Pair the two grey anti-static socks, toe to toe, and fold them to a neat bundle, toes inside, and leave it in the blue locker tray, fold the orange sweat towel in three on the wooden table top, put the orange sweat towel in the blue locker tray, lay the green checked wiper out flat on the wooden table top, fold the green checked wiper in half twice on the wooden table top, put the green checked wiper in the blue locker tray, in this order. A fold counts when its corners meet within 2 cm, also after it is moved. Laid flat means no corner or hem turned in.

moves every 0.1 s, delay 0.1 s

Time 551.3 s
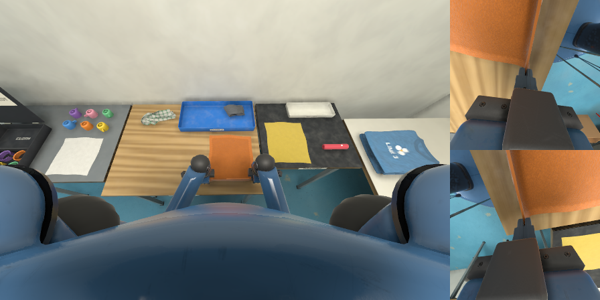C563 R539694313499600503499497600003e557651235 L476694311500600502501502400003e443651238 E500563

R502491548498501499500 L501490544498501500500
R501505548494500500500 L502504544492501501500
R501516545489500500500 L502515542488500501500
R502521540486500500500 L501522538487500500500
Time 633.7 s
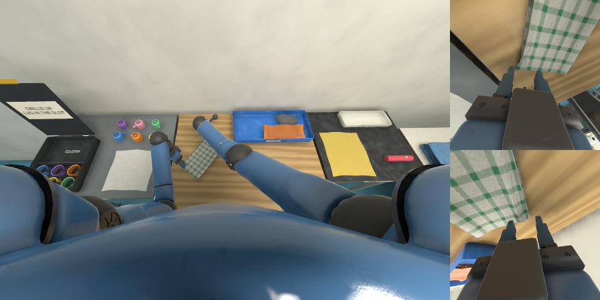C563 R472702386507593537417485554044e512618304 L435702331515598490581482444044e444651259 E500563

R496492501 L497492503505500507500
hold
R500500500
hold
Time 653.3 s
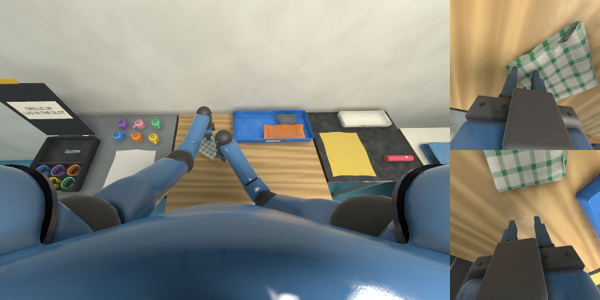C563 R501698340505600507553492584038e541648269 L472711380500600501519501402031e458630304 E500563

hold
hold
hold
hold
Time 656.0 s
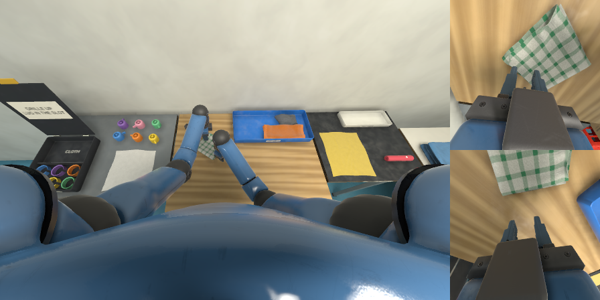C563 R497699340505600507553492584038e539648270 L468701374501600504502504400038e455637296 E500563

R468503502 L475499464503532500500
R464503503 L476501467502530500500
R468502503 L480501473501525500500
R476501502 L486501481501518500500
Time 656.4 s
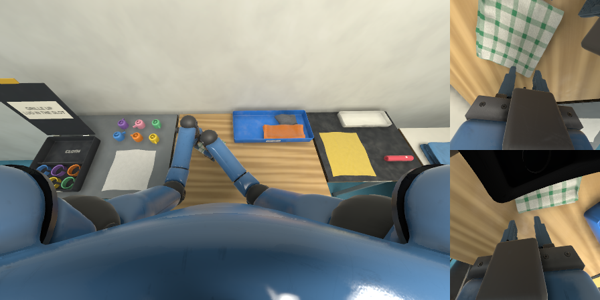C563 R482700341505600507553491584038e531644276 L458700358504600507454508412038e449647275 E500563

R488500500 L492500490501510500500
R497500500 L498500497
hold
hold
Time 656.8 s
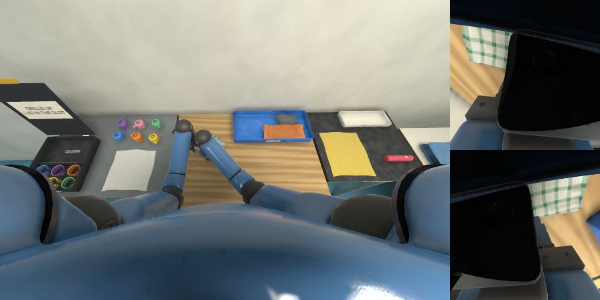C563 R478700341505600507553491584038e528643277 L455700356505600508446509416038e448648272 E500563

R510499499 L507501510499492500462
R519498498 L514502520499484500500
R526497498 L520503527499479500500
R530497498 L524503530499476500500
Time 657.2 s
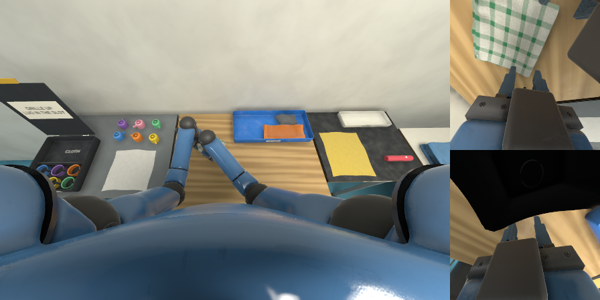C563 R486699341504600507553492584038e533645274 L461701363504600507465508407035e450645280 E500563

R531497498 L525503532499475500500
R529497498 L523503531499476501500
R524497498 L519504526500480500500
R519498498 L514505519500485500500
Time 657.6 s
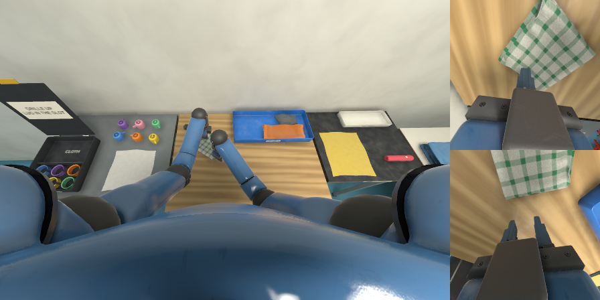C563 R498698340504600507553492584038e539648269 L470703377500600506499506400000e455637295 E500563

R510499499 L507510511500491500500
R503500499 L503514505
L500517502
L500515502501500500528
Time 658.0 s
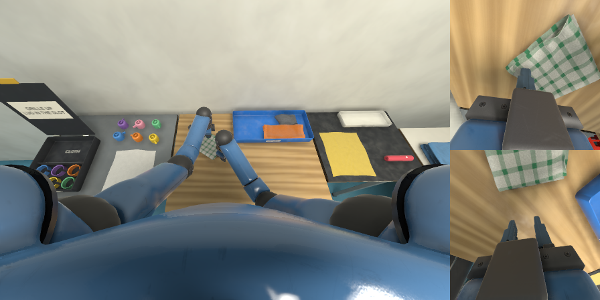C563 R501698340504600507553492584038e541648269 L473709380500600506507506400000e457633300 E500563

L500509503500500500500
L500502505
L499502505
L499502505
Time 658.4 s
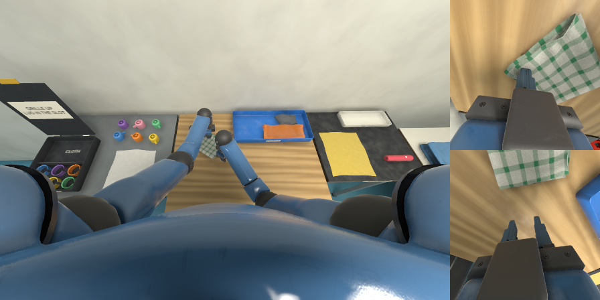C563 R501698340505600507553491584038e541648269 L472711382500600506507506400014e458631303 E500563

L499503504499500500500
L499503503498500500500
L499503502498500499500
L499503501498501499500
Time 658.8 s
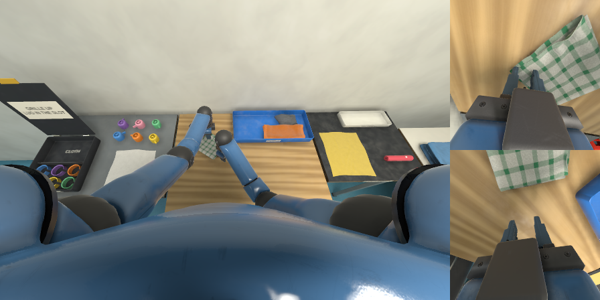C563 R501698340505600507553491584038e541648269 L472711384500600504507504400028e458627307 E500563

L499503500497501500500
L499503500497500500500
hold
hold
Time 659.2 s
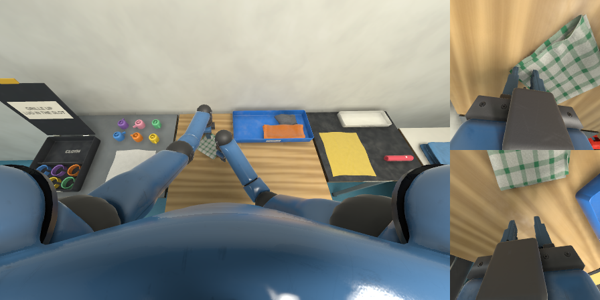C563 R501698340505600507553492584038e541648269 L472711384500600501507501400028e458625310 E500563

hold
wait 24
L499490500
R499500501 L498478499500501500510
R495500501 L494475493501506499500
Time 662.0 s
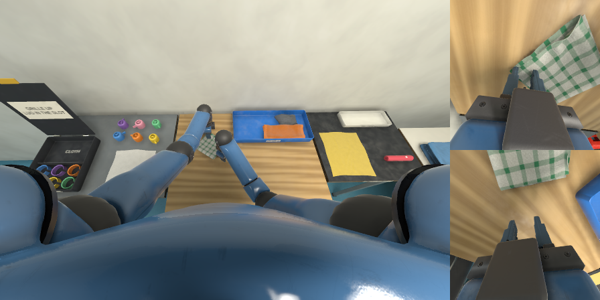C563 R501698340505600507553492584038e541648269 L472707384500600501506501400028e458627307 E500563

R490501500 L488479482503512499500
R483502500 L481487469505519498500
R477503501 L476494459505524498500
R468503502 L474499456504527499500
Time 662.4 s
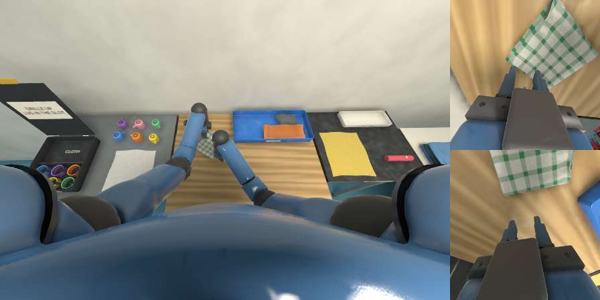C563 R495699340505600507553492584038e537647271 L466700374503600506485506401038e452641289 E500563

R463503503 L475501458502527501500
R467502503 L479502466501523502500
R475501502 L485501475500517501500
R486500501 L493500486500509500500
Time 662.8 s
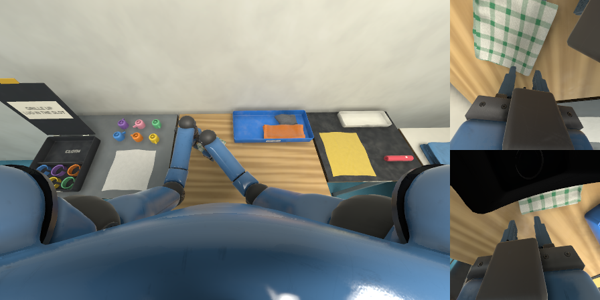C563 R481700341505600507553491584038e529643277 L457700358505600508451509414038e448648273 E500563

R496500500
hold
hold
R509499500 L507502510499491501462
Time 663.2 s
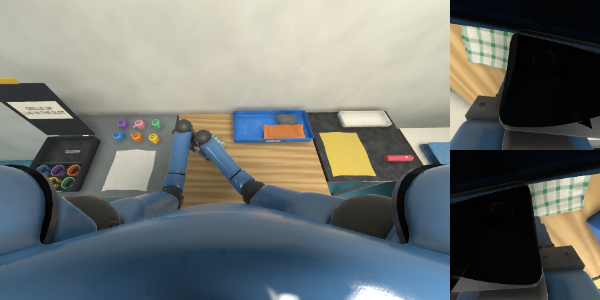C563 R478700341505600507553492584038e528643277 L455700356505600508446509416038e448648272 E500563

R518498499 L514503519498482501500
R524497498 L519503525497476500500
R526497498 L521503529497473500500
R528498498 L522503530497473501500
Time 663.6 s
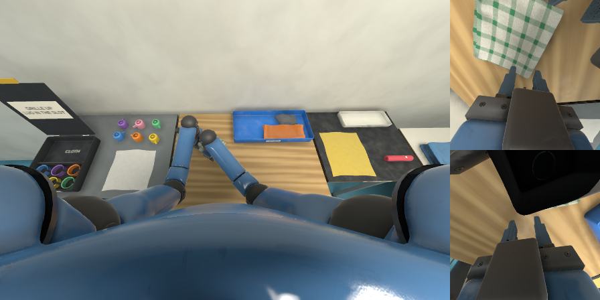C563 R486699341504600507553492584038e534645273 L462702365503600505473506404025e451643284 E500563

R527498497 L522504529497473501500
R525497498 L521503527497474500500
R522497498 L518504524498476500500
R514499499 L511510518499485500500
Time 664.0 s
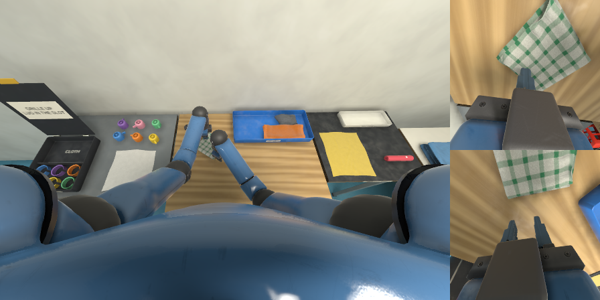C563 R497698340504600507553492584038e539647270 L470703376500600501508501400000e456635297 E500563

R507500499 L503514513500494500500
L499512511
L497507510
L497504509
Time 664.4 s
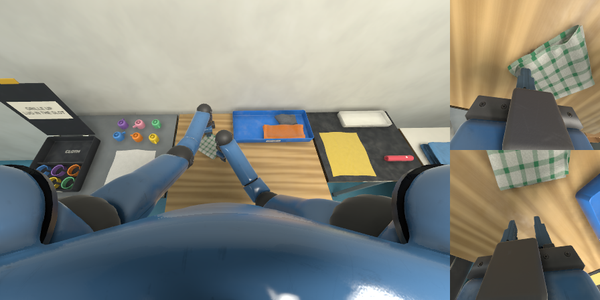C563 R501698340504600507553492584038e541648268 L472709383500600500522500402000e458625309 E500563

L498504508
L499505506
L500506504
hold
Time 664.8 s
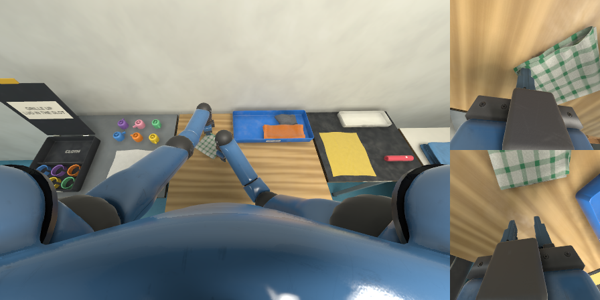C563 R501698340505600507553492584038e541648269 L472711387500600500522500402000e459619315 E500563

hold
hold
hold
hold
hold
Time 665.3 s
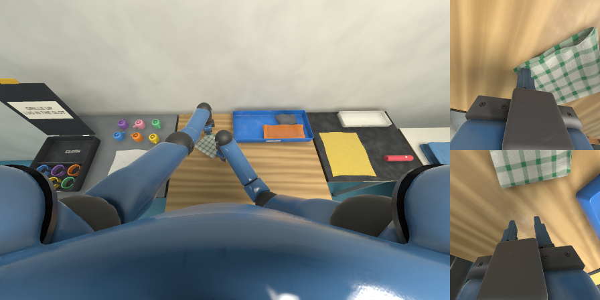C563 R501698340505600507553491584038e541648269 L472711387500600501522500402000e459618316 E500563

hold
hold
hold
hold
hold
hold
hold
R500500501
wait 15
L499501499
L499490500
L500478500
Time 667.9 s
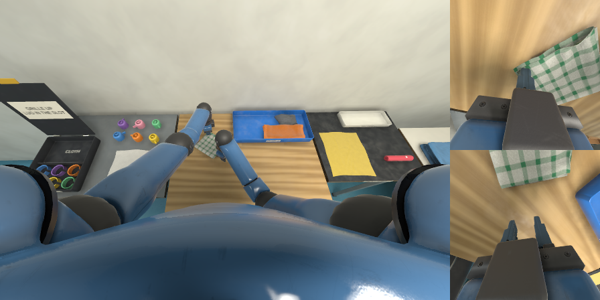C563 R501698340505600507553492584038e541648269 L471709387500600500522500402000e458621314 E500563

L500482499
hold
hold
hold
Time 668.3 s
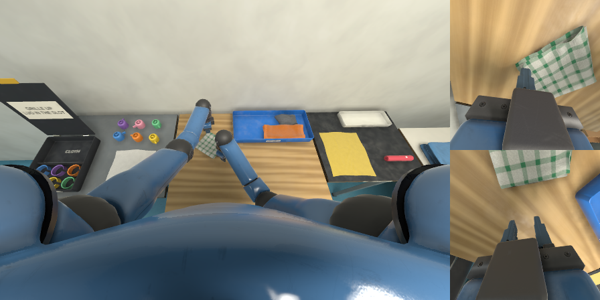C563 R501698340505600507553492584038e541648269 L471704387500600500522500402000e458624311 E500563

R495501501 L495494491501507499538
R491501501 L490488481503516499500
R486501500 L485489470504523499500
R483502500 L482493461505529498500
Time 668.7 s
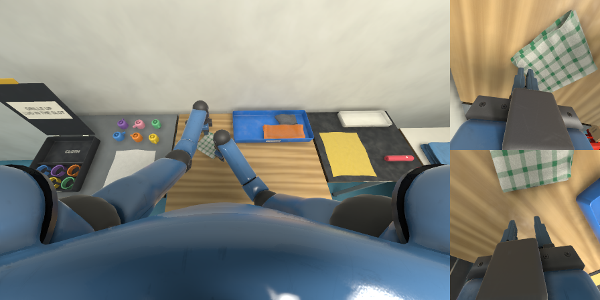C563 R497699340505600507553492584038e539647270 L468701379502600504501504400022e454635298 E500563

R475502501 L478497456504532499500
R465503502 L476500455503532501500
R463503503 L477502460502528501500
R469502503 L482502468501521501500
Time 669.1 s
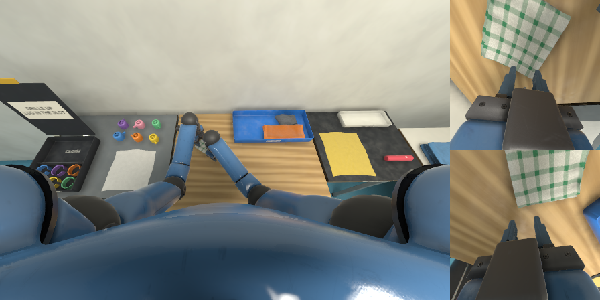C563 R484700341505600507553491584038e531644275 L458700361505600508457509410038e449646277 E500563

R480501502 L489501480500513501500
L496500492
L499500498
hold
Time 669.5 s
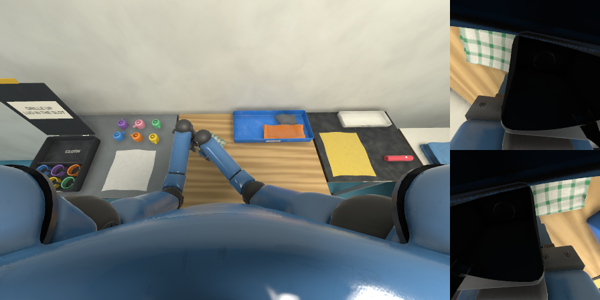C563 R479700341505600507553491584038e528643277 L456700356505600508446509416038e448648272 E500563

L500500500500500500462
R505499499 L504501506500495500500
R514498498 L511502517499488500500
R522498498 L517503526498482501500
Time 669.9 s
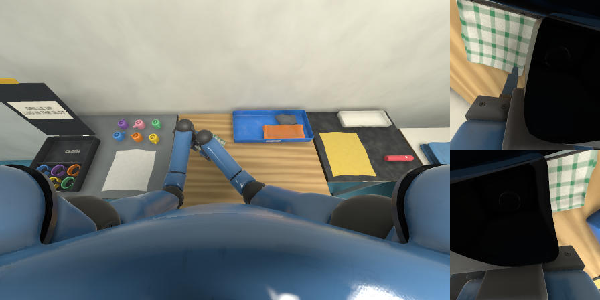C563 R482700341505600507553491584038e531644276 L458701359505600507454509412015e449647276 E500563

R528497499 L522503531498478501500
R530497499 L524503533499477500500
R529497497 L523503534499476500500
R526497497 L520504531499478500500
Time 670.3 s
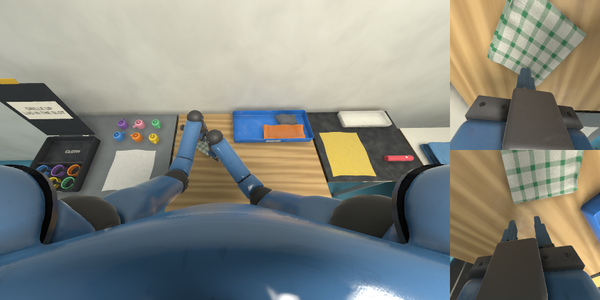C563 R494699340504600507553492584038e537647271 L467703374501600505487505401000e453639291 E500563

R522498498 L517504526499481500500
R515499499 L512507518500487500500
R507499499 L505512511
L500516506
